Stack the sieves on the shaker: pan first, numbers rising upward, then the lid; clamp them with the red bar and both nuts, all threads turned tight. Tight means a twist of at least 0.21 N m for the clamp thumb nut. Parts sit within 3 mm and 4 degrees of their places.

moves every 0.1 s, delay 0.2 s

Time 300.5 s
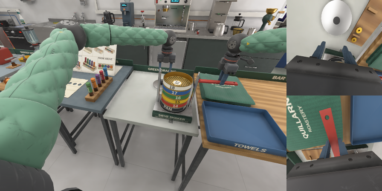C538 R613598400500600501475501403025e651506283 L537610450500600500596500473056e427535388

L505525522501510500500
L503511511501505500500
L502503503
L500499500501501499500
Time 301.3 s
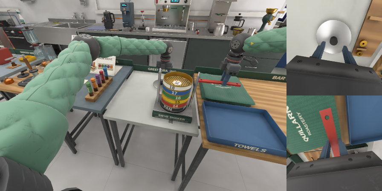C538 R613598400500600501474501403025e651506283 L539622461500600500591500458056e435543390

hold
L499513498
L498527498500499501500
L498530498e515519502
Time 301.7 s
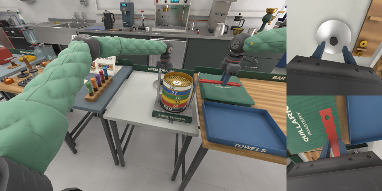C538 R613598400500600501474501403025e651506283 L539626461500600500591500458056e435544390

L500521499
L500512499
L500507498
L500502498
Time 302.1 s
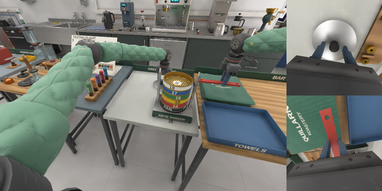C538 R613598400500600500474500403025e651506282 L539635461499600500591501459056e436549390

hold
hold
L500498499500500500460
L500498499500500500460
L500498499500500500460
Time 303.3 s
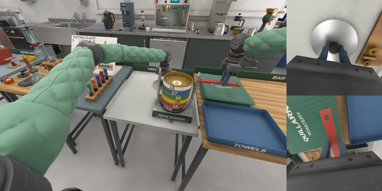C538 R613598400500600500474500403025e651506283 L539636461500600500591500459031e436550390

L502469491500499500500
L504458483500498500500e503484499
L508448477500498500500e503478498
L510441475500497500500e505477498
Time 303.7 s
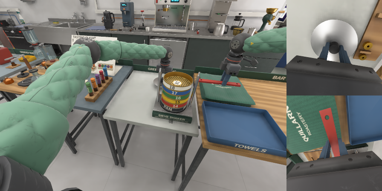C538 R613598399500600500474500403025e651506282 L539625457500600500592500460031e434544389

L512439475500497500500e509476498
L513439476500497500500e510476497
L514439475500497500500e512477497
L513442474500497500500e512477496
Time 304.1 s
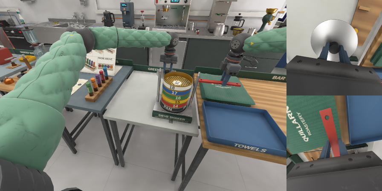C538 R613598400500600500474500403025e651506283 L544599447500600501593500464031e432530387

L512447468500497500500e510479496
L510453459499497500500e505481495
L505466449499496500500e499486496
L500482442500497500500e492491496
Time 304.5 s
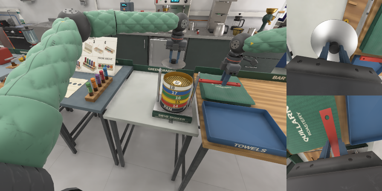C538 R613598400500600500474500403025e651506283 L549577432500600500595500468031e431518384

L495495439500497500500e489495497
L493502439499497500500e488499498
L492507445499498500500e491501499
L493508453499498500500
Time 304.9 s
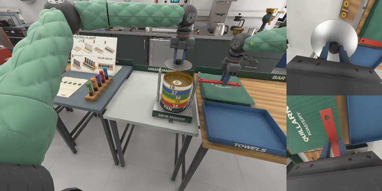C538 R613597400500600501474501403025e651506283 L548573407500600501596500473031e423513382

L495506465
L496505476
L497502487
L499500495
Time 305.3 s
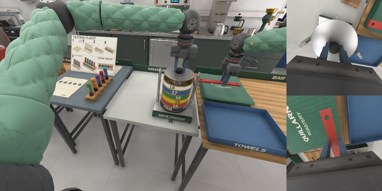C538 R613598400500600500474500403025e651506283 L545576392500600500597500475031e419513381

hold
hold
hold
L499503499501500500500
L498508500e505505503
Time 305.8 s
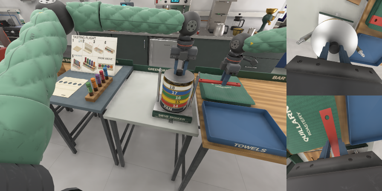C538 R613598400500600500474500403025e651506283 L545577391500600500597500475031e419513381

L499510500
L500507499
L500504498
hold
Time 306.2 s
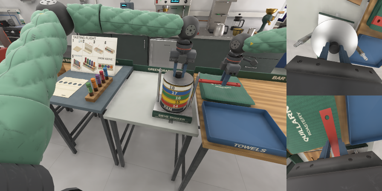C538 R613598400500600500474500403025e651506283 L545581391500600500597500474031e419515382

hold
L500498499
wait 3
L500498499500500500525
hold
hold
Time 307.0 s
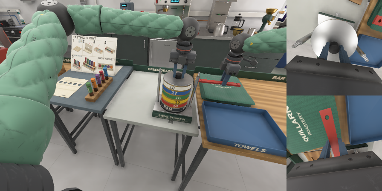C538 R613598400500600500474500403025e651506283 L545581391500600500597500475031e419515382

L499499498
hold
hold
L500493499
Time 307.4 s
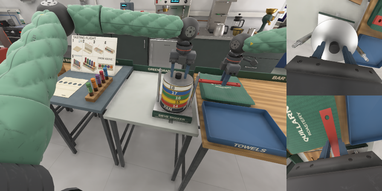C538 R613598400500600500474500403025e651506283 L544581391500600500597500475056e419515382

L500480499
L502473503
L504479513e511496501
L508489527500500500490e517502504
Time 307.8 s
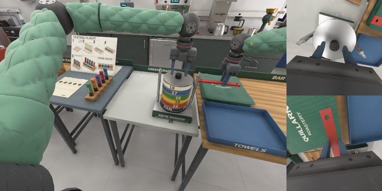C538 R613598400500600500474500403025e651506283 L545575391500600500597500475056e419513381

L512501542e524509507
R497496499 L515512550e530516510
R491487499 L516523551e532520511
R482475499 L515531547e531524511
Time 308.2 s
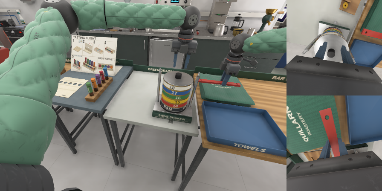C538 R612597400500600500474500403025e651506283 L550575408500600500597500475046e426514383

R471464500 L514537540e532528511
R462457501 L514542536e534532511
R457458502499500500500 L513545534e535533510
R454463502 L514547533e535534508
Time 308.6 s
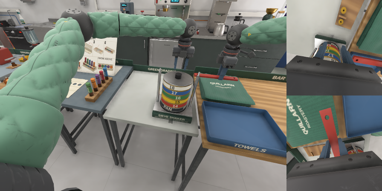C538 R599582401500600500474501403025e646498284 L558593429500600499597500475046e437524386

R450468499 L515549533e538536507
R448475495 L516546532e539536505
R445479491 L516542531e541535503
R445485487 L515534527
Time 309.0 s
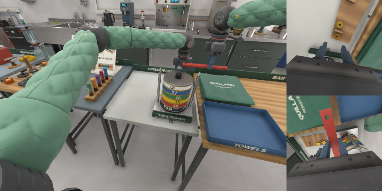C538 R580571401500600500474500403025e636490288 L564612442500600499597500475046e450536389

R448490485 L511523520
R457494486 L506512511
R469497489 L503504504
R484498494 L501499500
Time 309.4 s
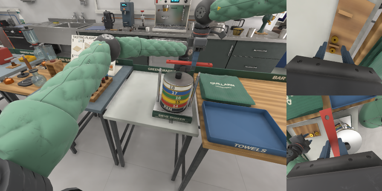C538 R557567396501600500474500403025e627484292 L568623451500600500597500475046e459544389

R494498497
hold
hold
hold
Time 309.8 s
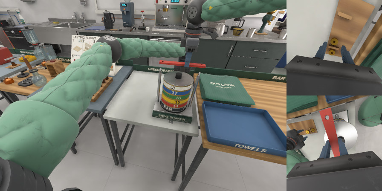C538 R553567395500600500474500403025e625484293 L569624452500600500597500475046e460545389

hold
R500498498
hold
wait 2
R498501492 L500511497
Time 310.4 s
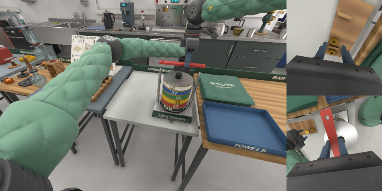C538 R553567394500600500474500403025e625483293 L569624452500600500597500475046e460545389

R495504486 L500524497e514519500
R494504486 L499526497
R494503488 L500517498
R496502492 L499512499
R499501496 L500507499
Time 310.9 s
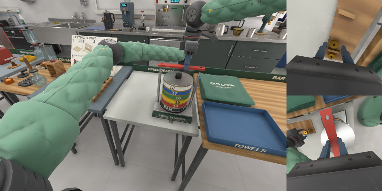C538 R551569390500600500474500403025e626483292 L568633451500600500597500475046e460549389

R500499498500501501500
hold
hold
L500498498500500500460
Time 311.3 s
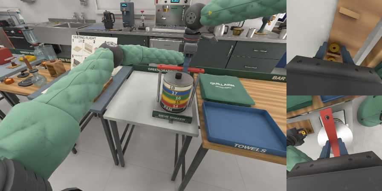C538 R550570389500600500473499404025e626483292 L569636451500600500597500475046e461551389

L500498499500500500460
L500499499500500500460
L500499499500500500490
L500498498500500500490
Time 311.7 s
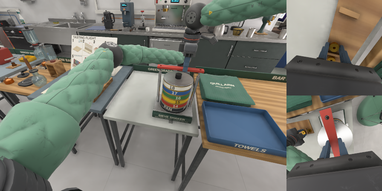C538 R550570389500600500473499404025e626483292 L569636451500600500597500475029e461551389

L500498498500500500490
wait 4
R501500499
R501502499
R500503499
R500503498
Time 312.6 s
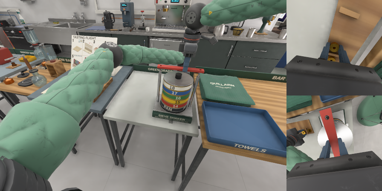C538 R550571389500600500473499404025e626483292 L568636451500600500597500475028e461551389

R500504498
R500504498
R500504499
R500504499
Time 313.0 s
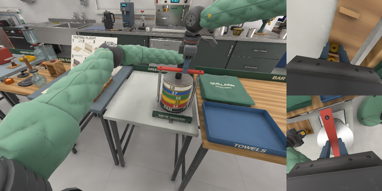C538 R550573389500600500473500404025e626484293 L568636451500600500597500475028e461551389

R500504498
R500504498
R501502498
hold
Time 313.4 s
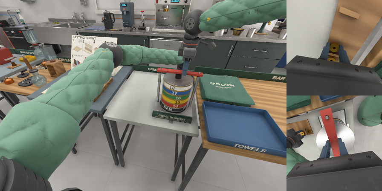C538 R550576389499600500473500404025e627485293 L568636451500600500597500475028e461551389

hold
R500498499
hold
hold
R500498498501500500519
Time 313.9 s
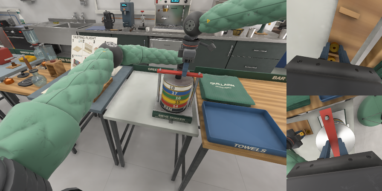C538 R550576389500600500473499404025e627486293 L568636451500600500597500475028e461551389

hold
hold
hold
R501499499
hold
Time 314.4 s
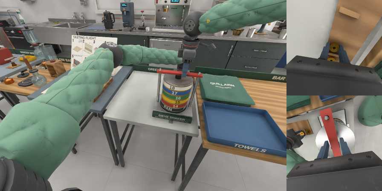C538 R550576389500600500473500404044e627485293 L568636451500600500597500475028e461551389

L500497499
L500489499
L499478498501498500500
L493467496501486500500e501487500
R500496498 L485461493500473500500e492482500
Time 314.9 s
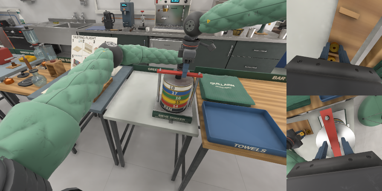C538 R550577389500600500473500404044e627485293 L568634451500600500597500475028e459549389

R500487498 L474461489500466500500e479481500
R501479501500499500500 L464467486500463500500e467482499
R505479512500493500500 L458471484499461500500e463483498
R510484526500485500500 L455475483499461500500e462485497
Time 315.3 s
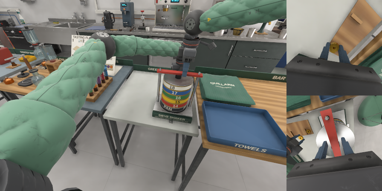C538 R550573389500600500474500404044e626484292 L560618448500600501599500516028e446537389

R517498541500475500500 L455478483499462501500e462487495
R522512551500467500500 L455478482499461501500e461488493
R522529550500464500500 L455477482500461500500e460487491
R517541543501464500500 L456477482500462500500e462488490
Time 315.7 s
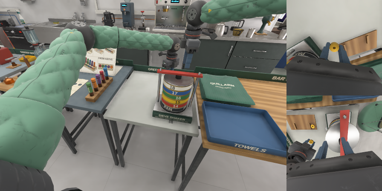C538 R556570403499600500503500400044e626494301 L540608441500600501573500569028e425528386

R513550536501463500500 L455474481500461500500e463489489
R510555531501462499500 L455475481500461500500e463490487
R507558527502463499500 L458476483499463500500e467492487
R506559526502463500500 L461476484499465500500e470493487
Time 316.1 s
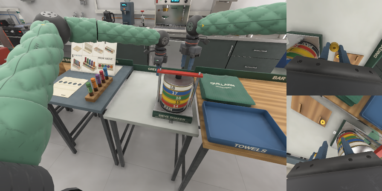C538 R563589421499600499555499416044e623514312 L521599434500600501523499597028e404521379

R505556524501466500500 L472482488499475501500
R504554522501468500500 L482487492500484501500
R502539516501477500500 L493494496500493500500
R502524510501486500500
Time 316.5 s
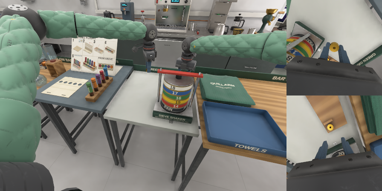C538 R566617435500600499593500462044e618534321 L506590428500600500476500597028e392517374

R500510504 L500497498
hold
hold
hold
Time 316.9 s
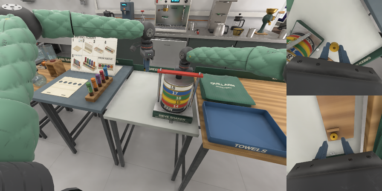C538 R566624437500600500597500474044e616539323 L505590428500600500474500597028e391517373

hold
hold
hold
R500511499500499500500
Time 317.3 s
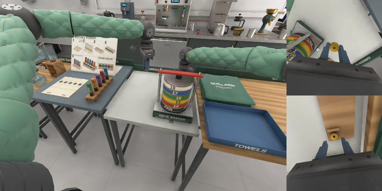C538 R566624438500600500596500474044e616539323 L505590428500600500474500597028e391517373

R500524500
R501526499e488522508
R501519499
R500511499
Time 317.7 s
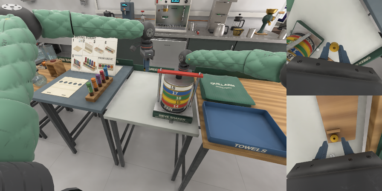C538 R566631438500600500597500475044e615544324 L505590428500600500474500597028e391517373

R500506498
R500501498
hold
R500498499500500500460
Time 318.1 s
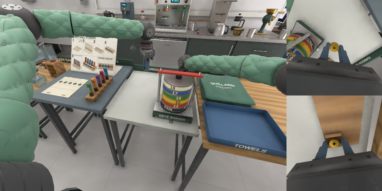C538 R566636438500600500597500475044e615546324 L505590428500600500474500597028e391517373

R500498499500500500460
R500499499501500500464
hold
R501499498500500500500
